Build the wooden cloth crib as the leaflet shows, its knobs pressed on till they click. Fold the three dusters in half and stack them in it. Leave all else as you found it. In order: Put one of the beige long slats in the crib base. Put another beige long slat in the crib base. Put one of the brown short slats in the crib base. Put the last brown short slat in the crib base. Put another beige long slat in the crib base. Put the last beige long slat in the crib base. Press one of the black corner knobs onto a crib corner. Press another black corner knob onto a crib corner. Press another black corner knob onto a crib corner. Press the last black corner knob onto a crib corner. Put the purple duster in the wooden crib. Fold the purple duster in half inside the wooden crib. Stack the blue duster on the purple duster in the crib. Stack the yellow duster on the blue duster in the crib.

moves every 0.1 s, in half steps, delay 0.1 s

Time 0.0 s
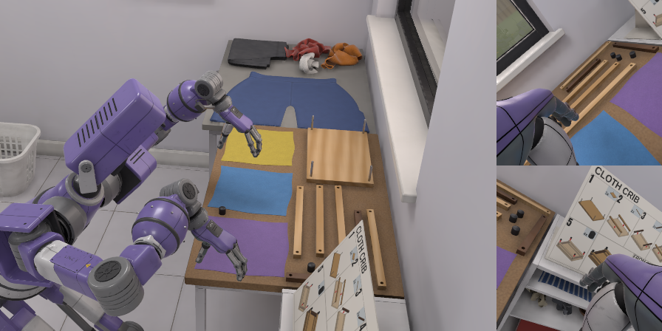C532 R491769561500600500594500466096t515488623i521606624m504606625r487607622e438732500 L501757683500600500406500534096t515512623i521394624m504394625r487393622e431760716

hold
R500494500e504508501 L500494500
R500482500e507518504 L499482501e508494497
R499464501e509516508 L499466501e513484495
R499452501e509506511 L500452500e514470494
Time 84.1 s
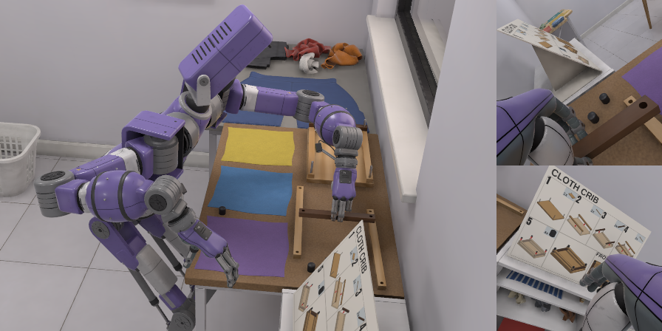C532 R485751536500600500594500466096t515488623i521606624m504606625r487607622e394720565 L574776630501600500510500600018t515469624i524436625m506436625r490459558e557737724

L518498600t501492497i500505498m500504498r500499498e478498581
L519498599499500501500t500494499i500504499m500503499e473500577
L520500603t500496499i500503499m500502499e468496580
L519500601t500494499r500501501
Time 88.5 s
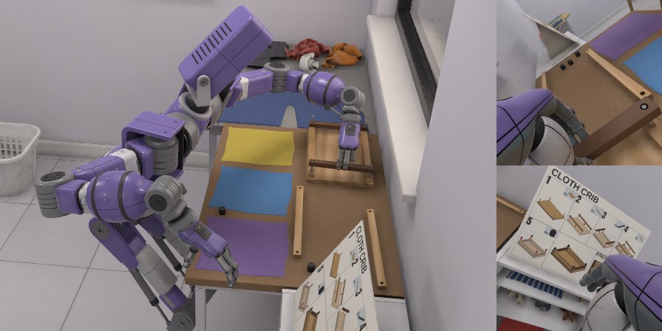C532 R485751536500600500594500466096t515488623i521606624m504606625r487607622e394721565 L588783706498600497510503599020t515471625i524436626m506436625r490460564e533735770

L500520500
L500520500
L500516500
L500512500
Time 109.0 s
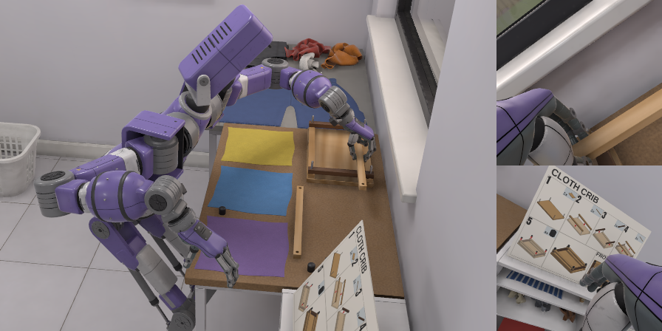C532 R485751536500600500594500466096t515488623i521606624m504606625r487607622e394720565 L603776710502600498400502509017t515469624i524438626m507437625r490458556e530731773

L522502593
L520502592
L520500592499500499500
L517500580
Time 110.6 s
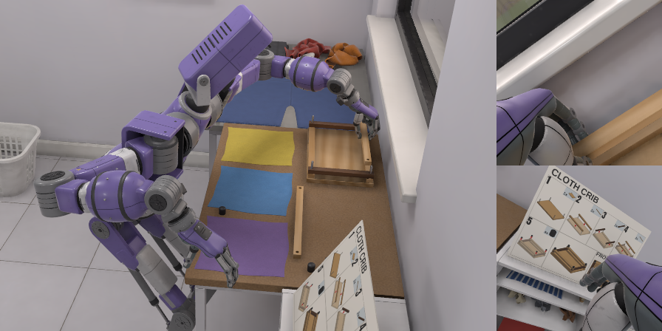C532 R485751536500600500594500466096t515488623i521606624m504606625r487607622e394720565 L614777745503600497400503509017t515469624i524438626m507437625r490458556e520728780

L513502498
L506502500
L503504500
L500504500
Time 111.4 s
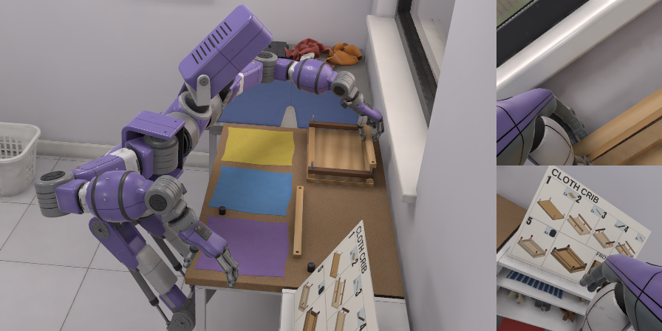C532 R485751536500600500594500466096t515488623i521606624m504606625r487607622e394720565 L617778744503600498400504509017t515469625i524438626m507438625r490457556e522729779

L500508500
L501504499
hold
hold
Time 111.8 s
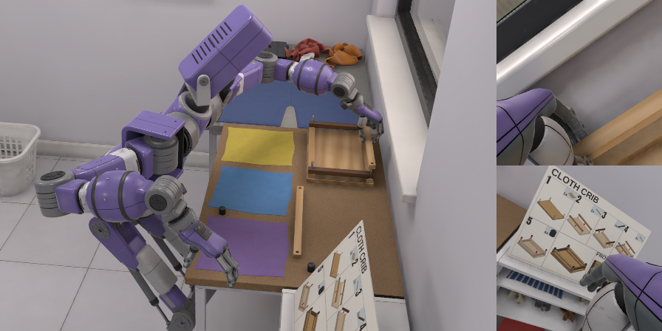C532 R485751536500600500594500466096t515488623i521606624m504606625r487607622e394720565 L617780745503600498400503509017t515469625i524438625m507437625r490457556e522729779

hold
L500502500500500503500
L500504500
L500508500
L500512500
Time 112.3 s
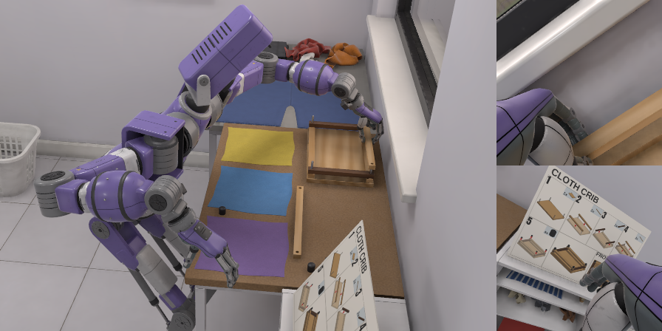C532 R485751536500600500594500466096t515488623i521606624m504606625r487607622e394720565 L617780745502600498400502509017t515469625i524438625m507437625r490457556e523729778

L500516500
L500518500
L500518500
L500514500
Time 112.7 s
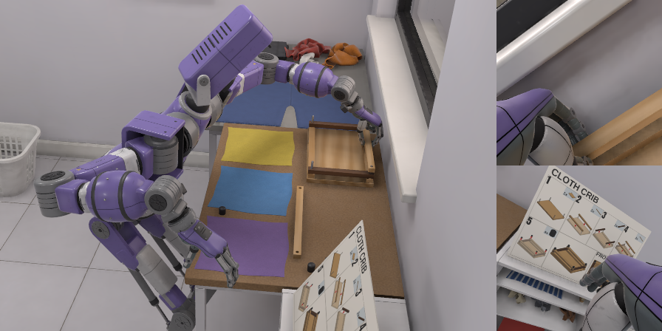C532 R485751536500600500594500466096t515488623i521606624m504606625r487607622e394720565 L617784745502600498400502509017t515469625i524438625m507437625r490457556e523730778

L500510500
L500506500
L500504500
hold
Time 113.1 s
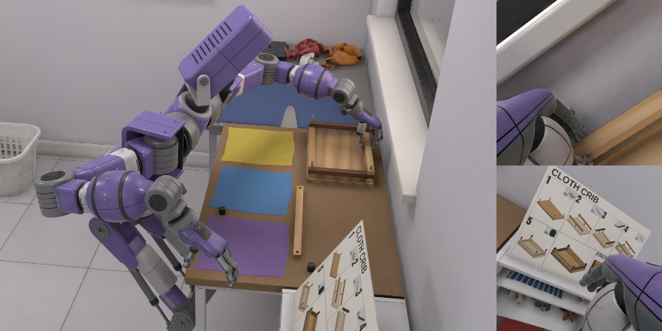C532 R485751536500600500594500466096t515488623i521606624m504606625r487607622e394720565 L617785745502600498400502509017t515469624i524438625m507437625r490457556e523731778

hold
Lt501490497i499505498m499504498
Lt500501500i500501500m500501500
Li500499500m500499500
Lt500501500i500498500m500498500
Lt500501500i500498500m500498500
L500502500500502500500t500502500i500497500m500497500
L500500500t500508500i500493500m500493500r500502504
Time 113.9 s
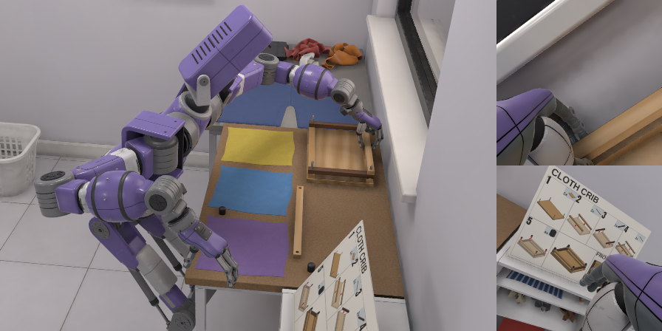C532 R485751536500600500594500466096t515488623i521606624m504606625r487607622e394720565 L617786745502600498400502509022t515472625i524435626m506435625r490457556e523731778

Lt500506500m500494500r500501505
Lr500501505
Lr500501506
hold
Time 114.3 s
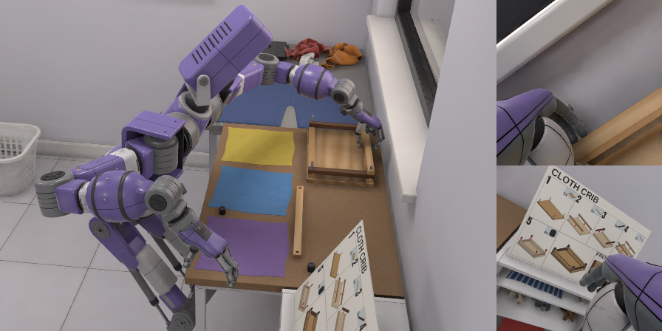C532 R485751536500600500594500466096t515488623i521606624m504606625r487607622e394720565 L617786744502600498400502510034t515478625i524429626m506429625r490458561e523731778

Lr500501504
hold
hold
L500486500500498500500
L496472499
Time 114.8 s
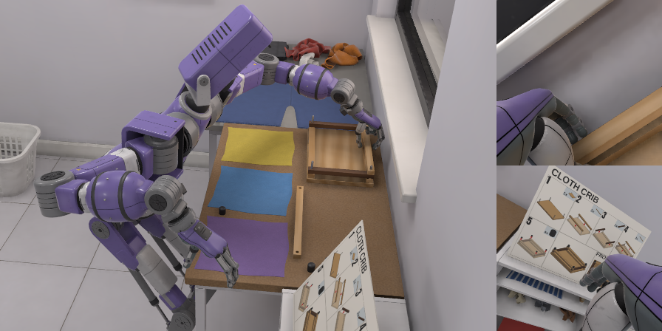C532 R485751536500600500594500466096t515488623i521606624m504606625r487607622e394720565 L617786745502600498400502510034t515478625i524429626m506429625r490460566e523731778

L484462490
L468462478501500501500
L448464461503502503500
L432468446503502503500
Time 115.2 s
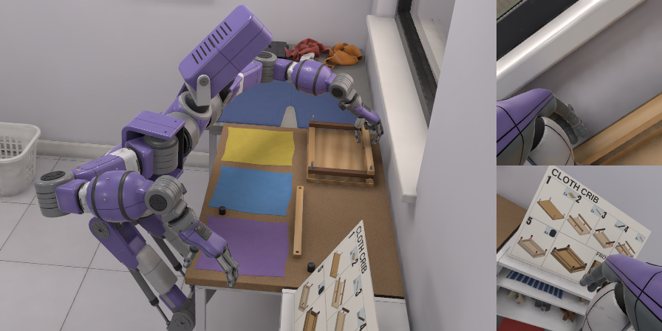C532 R485751536500600500594500466096t515488623i521606624m504606625r487607622e394720565 L613779743502600498400502509034t515478625i524429626m506429625r490460566e521729779

L429474432503502503500
L439482425
L449490415
L451496406e529508484
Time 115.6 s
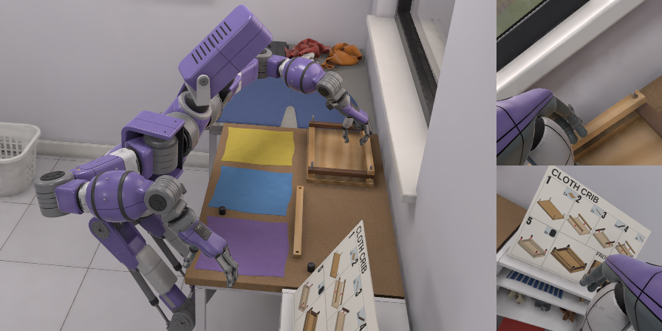C532 R485751536500600500594500466096t515488623i521606624m504606625r487607622e394720565 L600774730501600500400501510034t515478625i524428626m506429625r490460566e518726781

L454498403e538508478
L457498403
L458500405
L456502405
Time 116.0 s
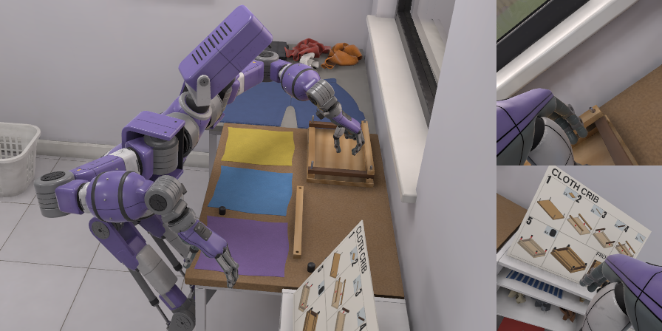C532 R485751536500600500594500466096t515488623i521606624m504606625r487607622e394721565 L591773711501600500400501510034t515478625i524428626m506429625r490460566e525728777

L453504405
L450508408
L446516412
L442522416e551524435
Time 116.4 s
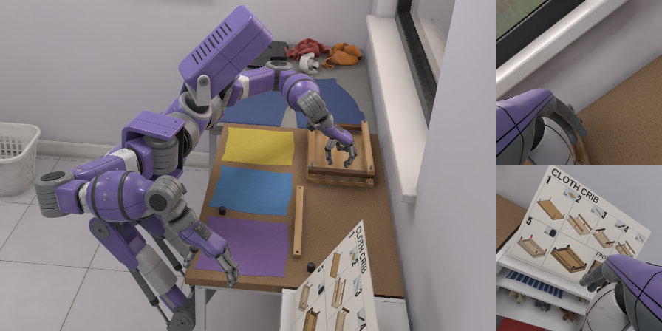C532 R485751536500600500594500466096t515488623i521606624m504606625r487607622e394721565 L581774692500600500400500510034t515478625i524428626m506429625r490460566e536733767

L439526419e548526433
L439528422e545530424
L438530421e544534414
L438528421e539534404
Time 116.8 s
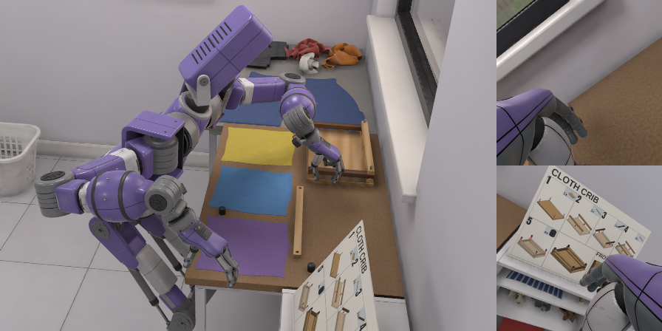C532 R485751536500600500594500466096t515488623i521606624m504606625r487607622e394721565 L569779675500600500400500510034t515478625i524428626m506429625r490460566e546739753

L439530422e532536400
L441534426e526524403
L446538437e522506416
L458538454e519488437
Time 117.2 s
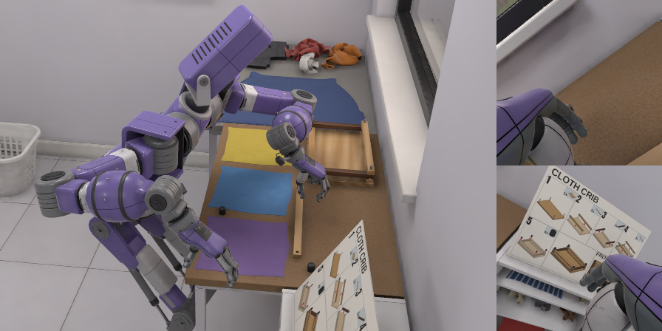C532 R485751536500600500594500466096t515488623i521606624m504606625r487607622e394721565 L556785659500600500400500510034t515478625i524428626m506429625r490460566e553745733

L470536468e513484454
L481526479e509484467
L490514490e505490483
hold
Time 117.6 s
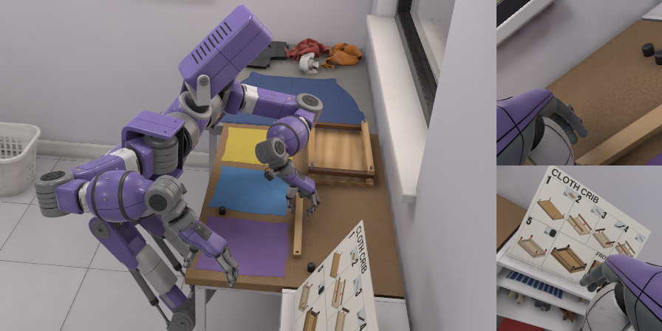C532 R485751536500600500594500466096t515488623i521606624m504606625r487607622e394720565 L550792652500600500400500510034t515478625i524428626m506429625r490460566e556743723

hold
hold
L500506500
L500510500
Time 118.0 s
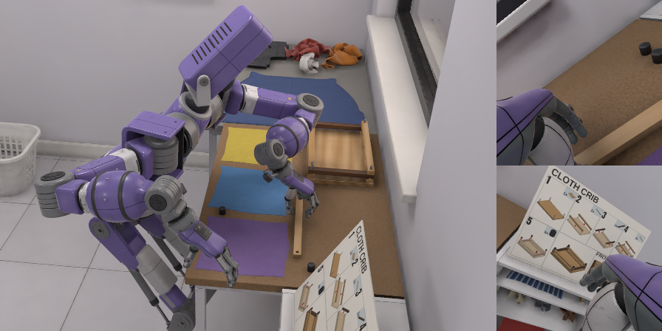C532 R485751536500600500594500466096t515488623i521606624m504606625r487607622e394721565 L549792651500600500400500510034t515478625i524428626m506429625r490460566e557742722

L500514500
L500516500
L500520500
L500520500
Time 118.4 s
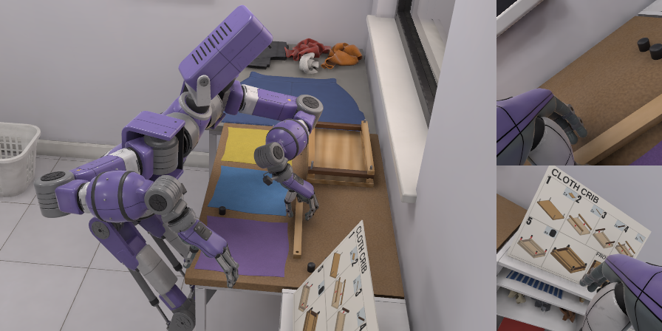C532 R485751536500600500594500466096t515488623i521606624m504606625r487607622e394721565 L549795651500600500400500510034t515478625i524428626m506429625r490460566e556744722

L500516500
L500512500
hold
hold
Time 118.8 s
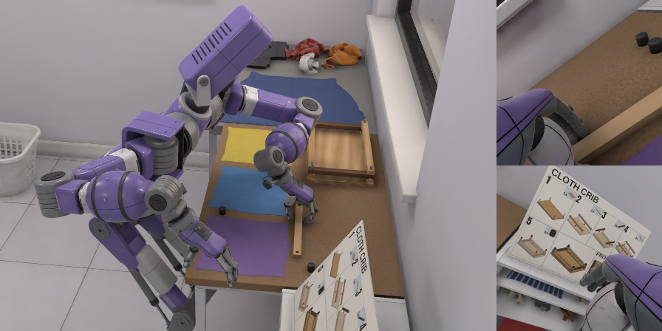C532 R485751536500600500594500466096t515488623i521606624m504606625r487607622e394721565 L549798651500600500400500510034t514478625i524428626m506429625r490460566e556746722

L500502500t501496500i500504500m500503500
Lt501494500i500506500m500505500
Lm500505500
L500502500500500500500t501493500i500506500m500505500
Lt500493500i500506500m500505500
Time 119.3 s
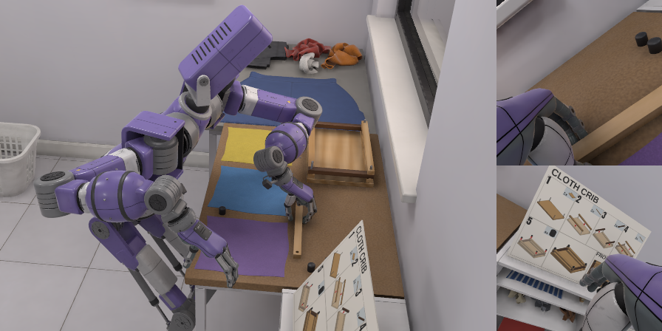C532 R485751536500600500594500466096t515488623i521606624m504606625r487607622e394721565 L549798651500600500401500510027t515476625i524434626m506433625r490460566e556746722

Lt500493500i500506500m500505500
L503502500500500500500t500491499i500501500m500506500
Lt501490499m500506500
Lt501494499m500503500
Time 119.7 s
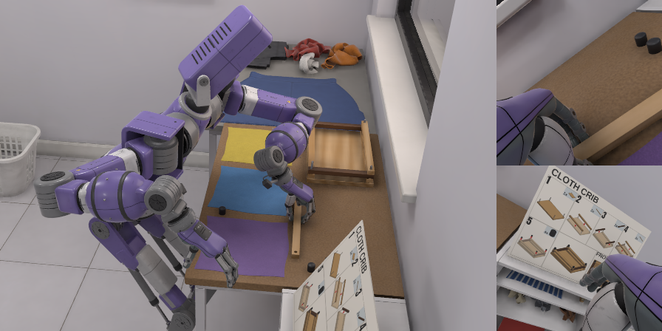C532 R485751536500600500594500466096t515488623i521606624m504606625r487607622e394721565 L549798651499600500401499510020t514473626i524438626m506439626r490460566e556746722

Lt501488497i499506499m500503498
Lt502481494i498510497m499506496r500500497
Lt502476492i498512496m499509495
Lm499510495r500500497
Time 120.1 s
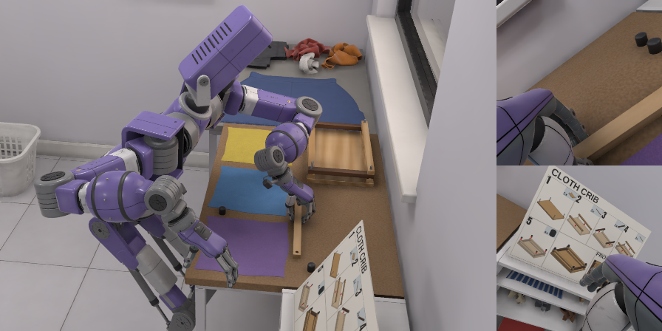C532 R485751536500600500594500466096t515488623i521606624m504606625r487607622e394721565 L549798651499600500401499510017t515472625i524439626m506439625r490459564e556746723

Lr500500497
hold
Lr500500497
hold
Lr500499497
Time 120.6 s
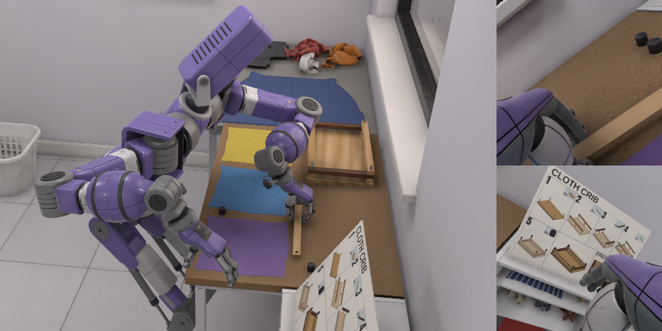C532 R485751536500600500594500466096t515488623i521606624m504606625r487607622e394721565 L549798651499600500401499510017t515471625i524440625m506440625r490459560e556746723

hold
hold
L501494501r500499498
L503482500
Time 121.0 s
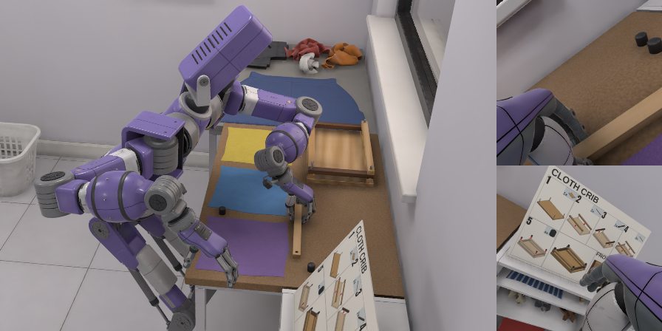C532 R485751536500600500594500466096t515488623i521606624m504606625r487607622e394721565 L549798651499600500401499510016t515471625i524440625m506440625r490458557e556746723

L503468500
L504458498e506472497
L513450501e507464504
L524446504500500497500e509452511
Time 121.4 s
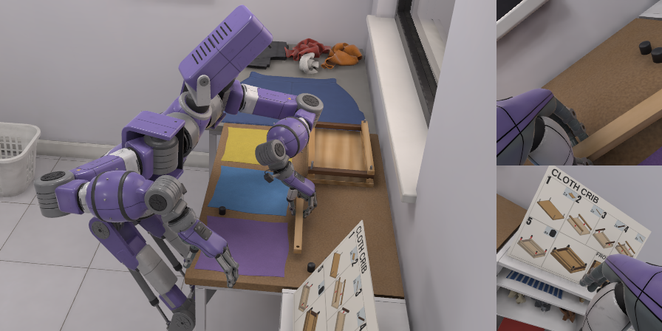C532 R485751536500600500594500466096t515488623i521606624m504606625r487607622e394721565 L550791651500600500401500510016t514471625i524440625m506439625r490458556e556743723

L544448509e506440523
L561450514e501444537
L568454521e495458551
L567460531500500497500e490470554
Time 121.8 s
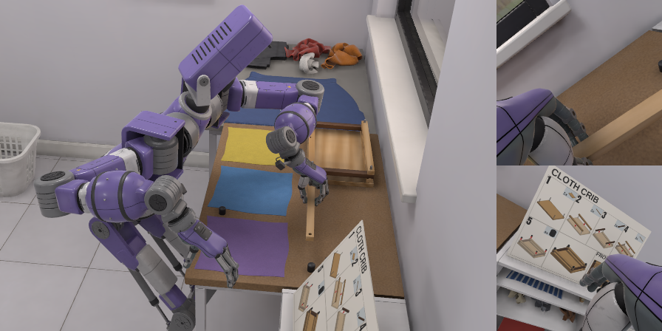C532 R485751536500600500594500466096t515488623i521606624m504606625r487607622e394721565 L560781653501600500401501510016t514471625i524440625m506439625r490458556e557732727

L556468546
L544476559
L531486572
L524492582
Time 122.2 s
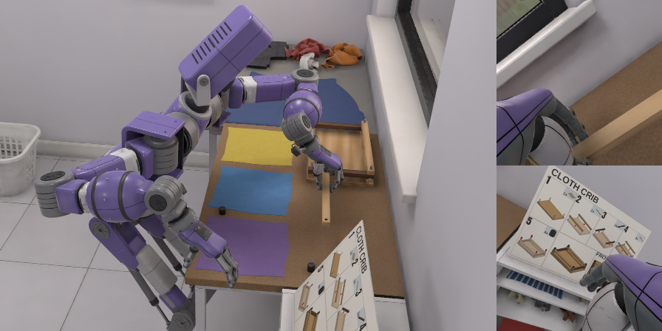C532 R485751536500600500594500466096t515488623i521606624m504606625r487607622e394720565 L571775663502600500401502510016t514471625i524440625m506439625r490458556e554727739

L520496589
L517498589
L519498590
L517496589
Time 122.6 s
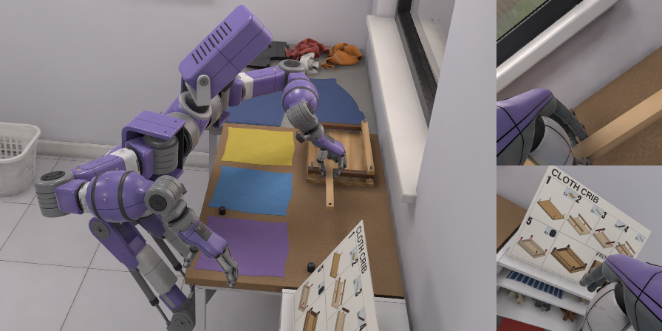C532 R485751536500600500594500466096t515488623i521606624m504606625r487607622e394720566 L575774681502600500401502510016t514471625i524440625m506439625r490458556e545727758

L519496590501498499500
L515496589
L510498590
L502500588
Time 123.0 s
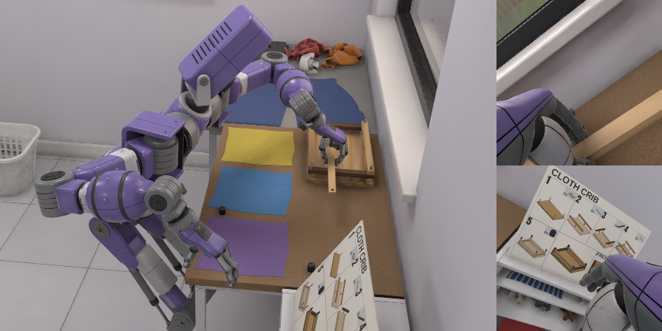C532 R485751536500600500594500466096t515488623i521606624m504606625r487607622e394720565 L578774699503600500400503509016t514471625i524440625m506439625r490458556e531726773

L492502589
L485502588
L482502588
L479502588e403492537
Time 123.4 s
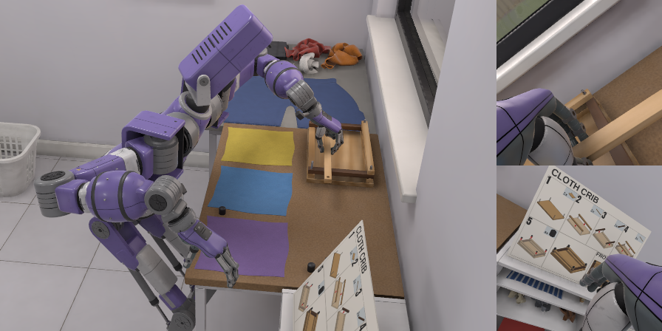C532 R485751536500600500594500466096t515488623i521606624m504606625r487607622e394720565 L576774718503600501400503510016t514471625i524440625m506439625r490458556e513725784

L479502588e403496529
L479504585
L480504581
L483504570
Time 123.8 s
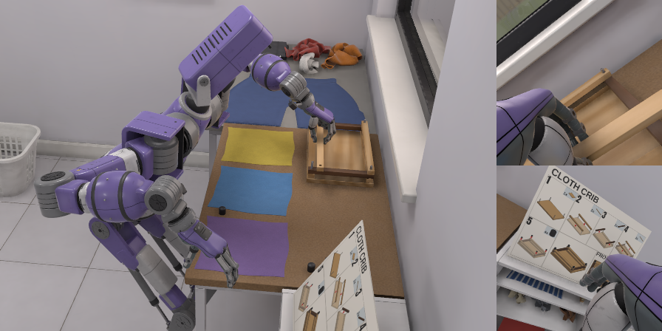C532 R485751536500600500594500466096t515488623i521606624m504606625r487607622e394721565 L572775736503600500400503509016t514471625i524440625m506439625r490458556e494723790

L487502557
L490502548
L492500537
L493500524499498499500
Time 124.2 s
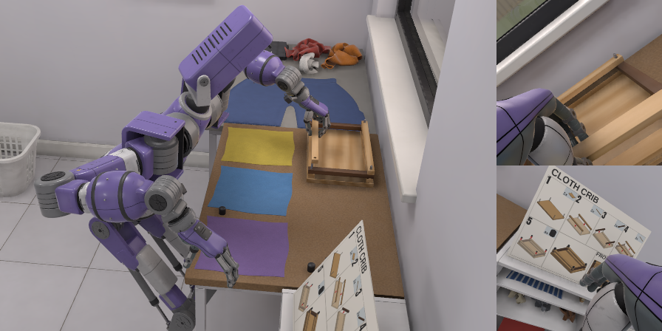C532 R485751536500600500594500466096t515488623i521606624m504606625r487607622e394721565 L569775747503600501400503509016t514471625i524440625m506439625r490458556e482721791

L496500513t501478493r500499500
L499500504500500500500
hold
hold
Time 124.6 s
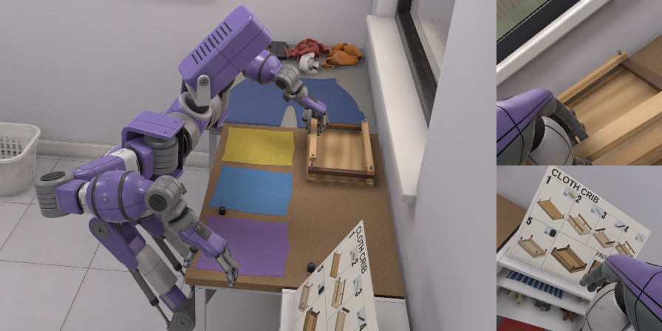C532 R485751536500600500594500466096t515488623i521606624m504606625r487607622e394721565 L569775749503600500400503509016t513471625i524440625m506439625r490457556e479721791

L500502500
L499504501499498501500e500508500
L499506501497498503500
L499508501496498502500
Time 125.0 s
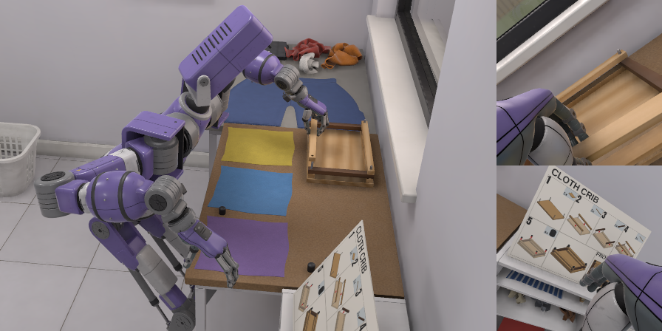C532 R485751536500600500594500466096t515488623i521606624m504606625r487607622e394721565 L569776749503600500400503508016t513471625i524440625m506439625r490457556e479721791

hold
L499504501
hold
hold
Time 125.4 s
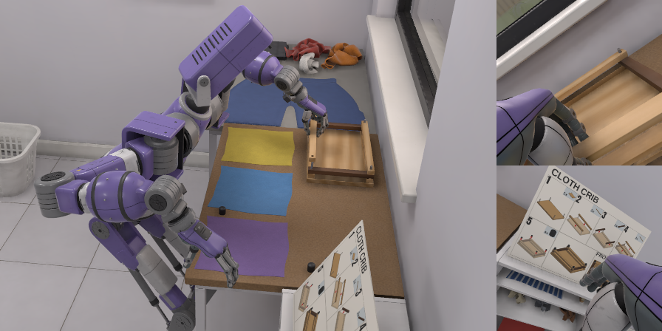C532 R485751536500600500594500466096t515488623i521606624m504606625r487607622e394721565 L568777749502600498400502508016t513471625i524440625m506439625r490457556e478722791

hold
L501500501501498501500t503478493
L501502501
L501504499501498501500
L501506499
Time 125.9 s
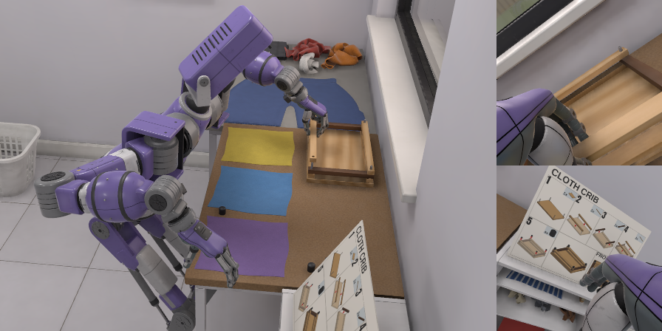C532 R485751536500600500594500466096t515488623i521606624m504606625r487607622e394721565 L568778750501600499400502507016t513471625i524440625m506439625r490457556e479721791

L500506500
L500508500
L500506500
L500506500
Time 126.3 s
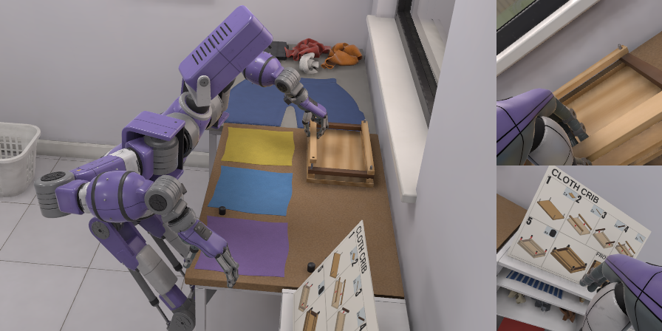C532 R485751536500600500594500466096t515488623i521606624m504606625r487607622e394721565 L569779749501600499400501506016t513471625i524440625m506439625r490457556e480721791

hold
hold
L500500500
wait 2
L500502500
L499502499
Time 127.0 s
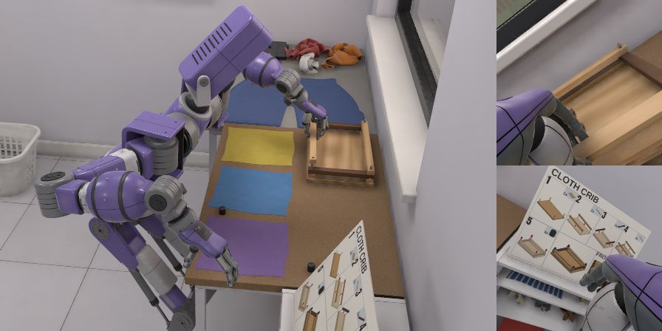C532 R485751536500600500594500466096t515488623i521606624m504606625r487607622e394721565 L569780750501600499400501506016t513471625i524440625m506439625r490457556e480721791

L499504499
L500504500
L500506500t504478493
L500506500
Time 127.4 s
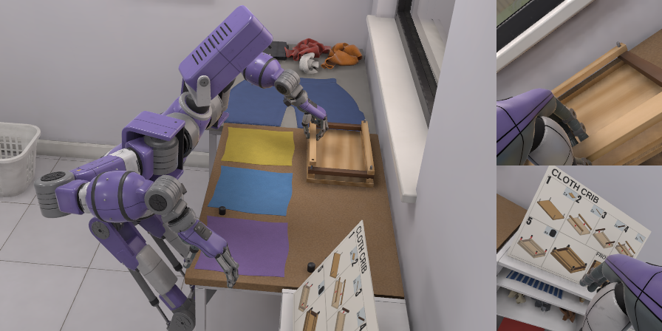C532 R485751536500600500594500466096t515488623i521606624m504606625r487607622e394721565 L568781750501600499400501506016t513471625i524440625m506439625r490457556e480721791

hold
L500502500
hold
hold
L500500500500500497500
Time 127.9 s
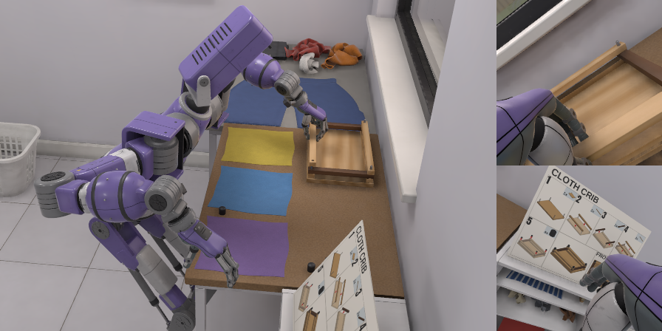C532 R485751536500600500594500466096t515488623i521606624m504606625r487607622e394721565 L568781749501600499400501506016t514471625i524440625m506439625r490457556e480721791

L500502500
L500506500501500499500
L500508500
L500510500
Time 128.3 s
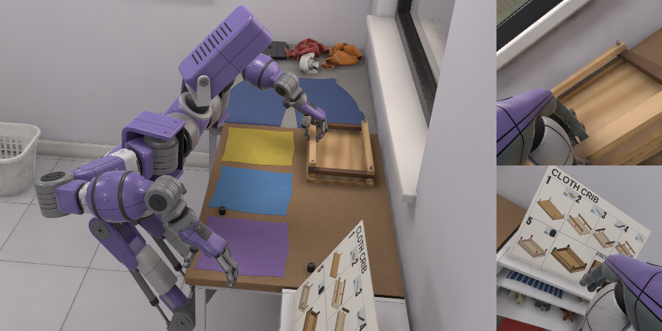C532 R485751536500600500594500466096t515488623i521606624m504606625r487607622e394721565 L568782750502600499400502507016t514471625i524440625m506439625r490457556e480721791

L500512500
L500512500
L500510500
L500506500
